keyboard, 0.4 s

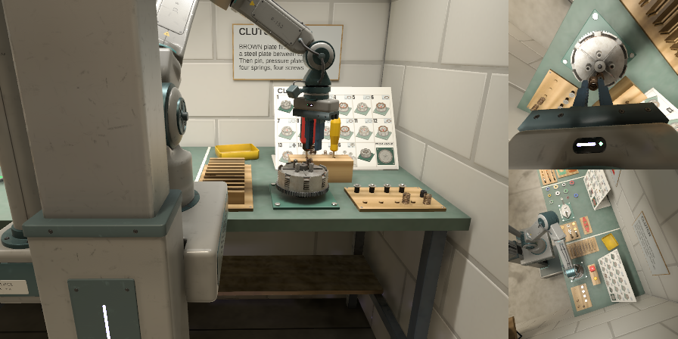R 158 227 916, 1 100 0, -72 0 69, 17. Base. Camera 1155, 0 31 95, 100 -1 0

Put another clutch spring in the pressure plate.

> a37 f10 w11 x17
